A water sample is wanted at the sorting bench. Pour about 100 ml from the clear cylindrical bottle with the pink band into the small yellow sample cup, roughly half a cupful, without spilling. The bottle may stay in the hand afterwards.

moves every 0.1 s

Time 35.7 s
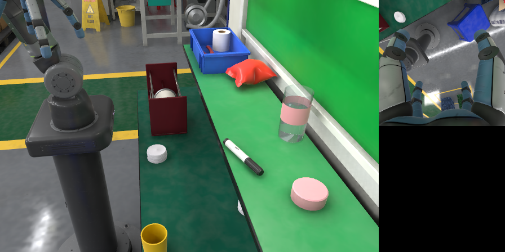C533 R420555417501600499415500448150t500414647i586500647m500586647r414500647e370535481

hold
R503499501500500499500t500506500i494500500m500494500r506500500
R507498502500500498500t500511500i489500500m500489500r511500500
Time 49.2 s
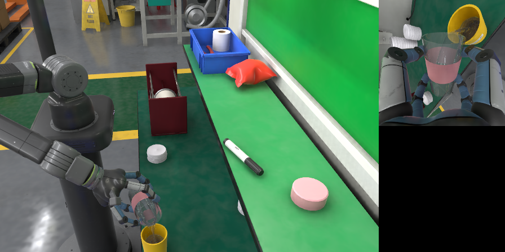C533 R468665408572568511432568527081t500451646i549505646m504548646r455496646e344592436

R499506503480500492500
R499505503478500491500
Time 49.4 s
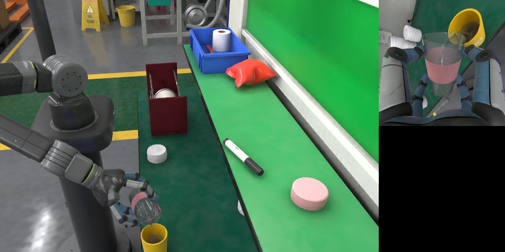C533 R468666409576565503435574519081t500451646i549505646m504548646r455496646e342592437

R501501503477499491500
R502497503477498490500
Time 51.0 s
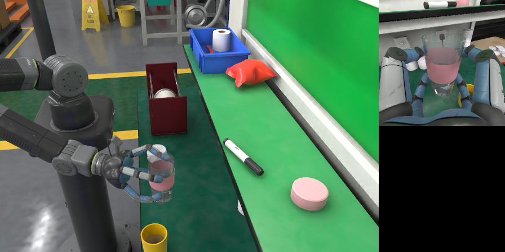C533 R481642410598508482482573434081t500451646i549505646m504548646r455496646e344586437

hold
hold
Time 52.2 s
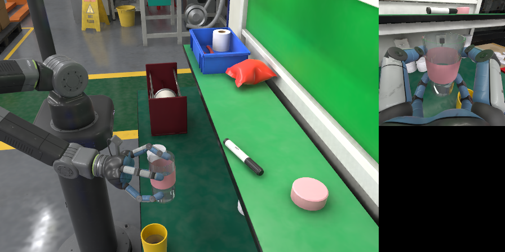C533 R481642410598504482485571432081t500451646i549505646m504548646r455496646e345588436

hold
hold
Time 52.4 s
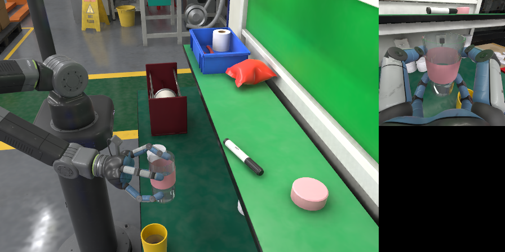C533 R481642410598504482485571432081t500451646i549505646m504548646r455496646e345588436

hold
hold
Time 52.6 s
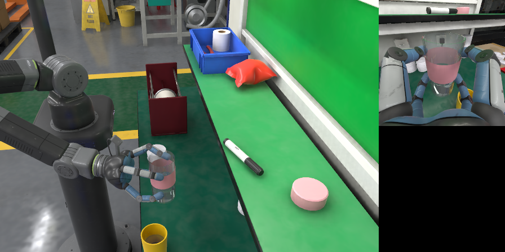C533 R481642410598504482485571432081t500451646i549505646m504548646r455496646e345588436

hold
hold
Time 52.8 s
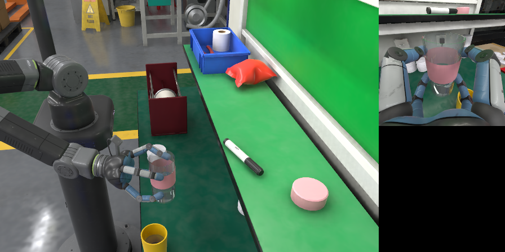C533 R481642410598504482485571432081t500451646i549505646m504548646r455496646e345588436

done
